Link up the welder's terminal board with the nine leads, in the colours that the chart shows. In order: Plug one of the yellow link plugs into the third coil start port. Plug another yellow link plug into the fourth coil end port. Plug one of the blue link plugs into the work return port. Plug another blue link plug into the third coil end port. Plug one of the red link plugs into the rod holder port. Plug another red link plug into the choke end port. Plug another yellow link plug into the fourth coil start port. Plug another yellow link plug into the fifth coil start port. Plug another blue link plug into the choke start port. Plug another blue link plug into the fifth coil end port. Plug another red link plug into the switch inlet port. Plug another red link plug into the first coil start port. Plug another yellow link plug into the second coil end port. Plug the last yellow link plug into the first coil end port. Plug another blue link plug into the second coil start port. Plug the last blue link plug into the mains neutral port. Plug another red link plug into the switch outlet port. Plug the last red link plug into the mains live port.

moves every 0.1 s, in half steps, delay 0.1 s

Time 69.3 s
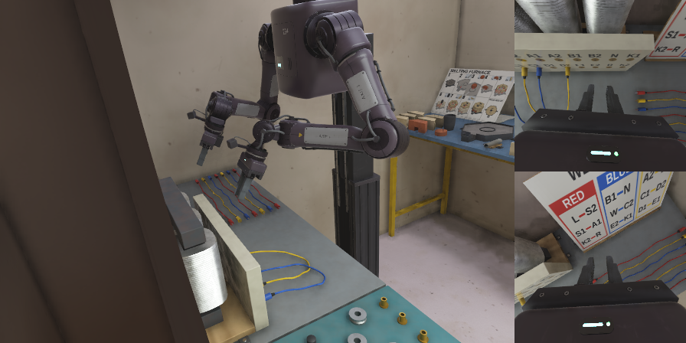C523 R431609547450587502504500600022e499585611 L466621493452586484469500595022e569573449

B501455448
B500465459
B501476471
L504500494502500500500 B501488486
hold
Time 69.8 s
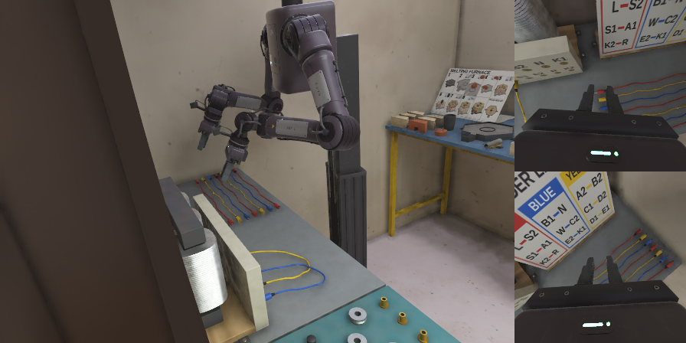C523 R426609586451587510520500598022e504585640 L452621528450586492484501599022e545573469

hold
hold
hold
hold
hold
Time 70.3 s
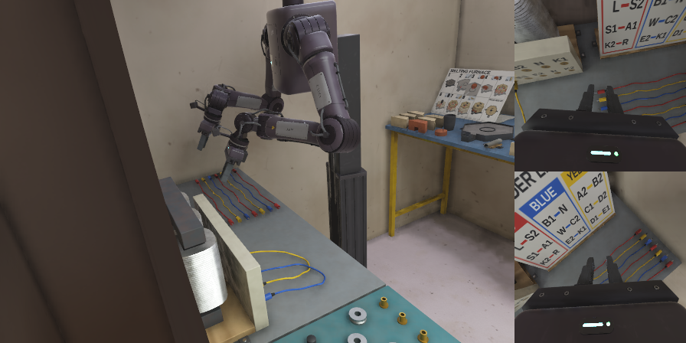C523 R426608584451587510520500598022e504585641 L453621526450586492484500599022e544574470

hold
hold
hold
R498502508500504500500 L500504504500492500500
R491508522500508500500 L498510508500484500500
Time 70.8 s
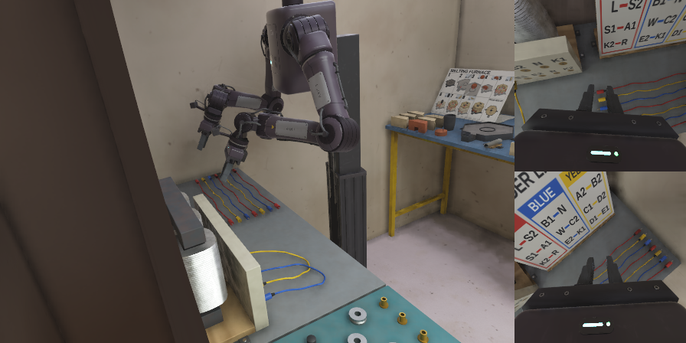C523 R426609584451587510520500598022e504585641 L453621527450586492483500599022e544574471

R483512535500510500500 L494516508500476500500
R481516543500514500500 L494522510500470500500
R481518545500516500500 L494522508500466500500
R481518545500516500500 L496522508500466498500
R481520545500518502500 L498524508500466498500
